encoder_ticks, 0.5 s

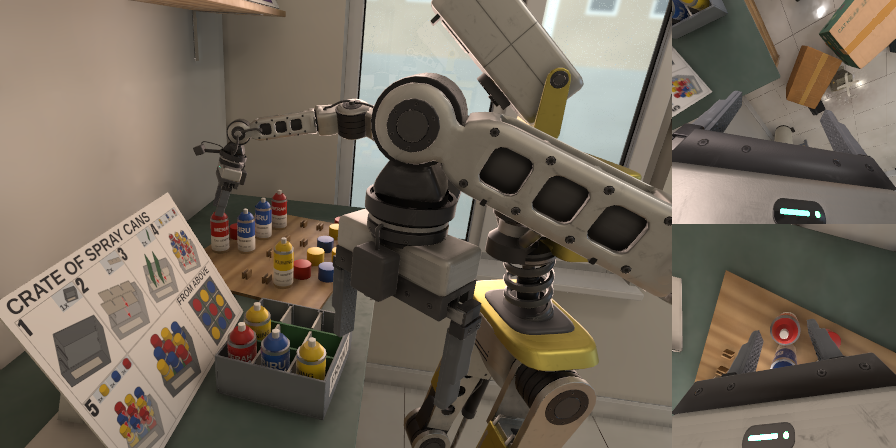R joints 97 43 -117 43 -66 63 -15, 621 -436 137, 29 6 -96, 18 -98 0, 63. L joints 121 74 -97 100 -77 110 -118, 386 395 308, 0 0 -100, -57 82 0, 110. Torso joints 468. Base. Camera 496 709 566, -15 -91 -38, -99 14 6
3156,2542,722,2543,1298,2763,1882,63,3420,2887,944,3184,1167,3305,708,110,468,0,0,2048

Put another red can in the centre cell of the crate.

3103,2533,731,2524,1304,2723,1869,63,3420,2887,944,3184,1167,3305,708,110,468,0,0,2048
